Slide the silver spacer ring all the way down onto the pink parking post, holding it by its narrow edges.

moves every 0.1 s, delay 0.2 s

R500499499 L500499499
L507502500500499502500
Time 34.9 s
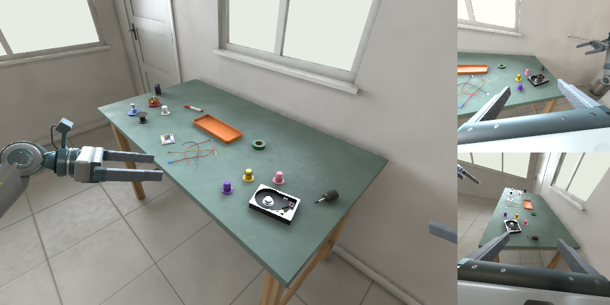C537 R611588330458540581586489550128e629635236 L452595369588534533544469416128e358607277

L519507503499497504500
L533513505498495508500
L545518507497494510500
L552520509497493512500
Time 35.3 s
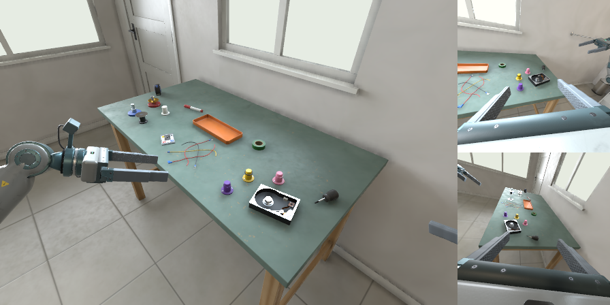C537 R611588330458540581586489550128e629635236 L456597370586538534547470417128e359607279

L556522509496492513500
L557523510496491514500e548513548
L557523510496491514500
L557522509497491514500
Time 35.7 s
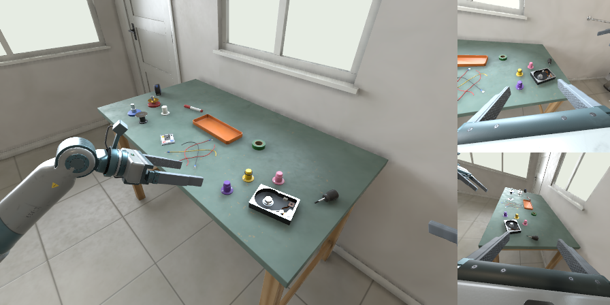C537 R610588330458540581586489550128e629635236 L475605374576552539558474423128e367609292

L556522509497491514460
L556522509496492514460
L556522509496492514460
L556522509496492514500
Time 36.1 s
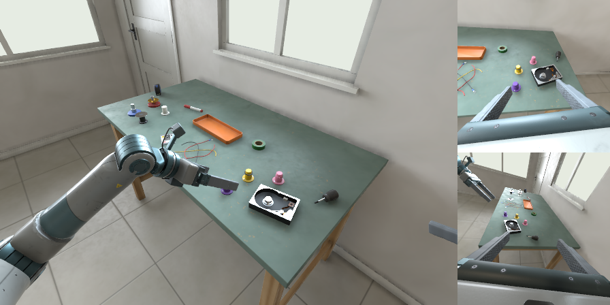C537 R610588330458540581586489550128e629635235 L495614378561566544570481431105e388613309

L555521508497491514500
L553520508497491513500
L550519507497492513500
L542516506497494511500
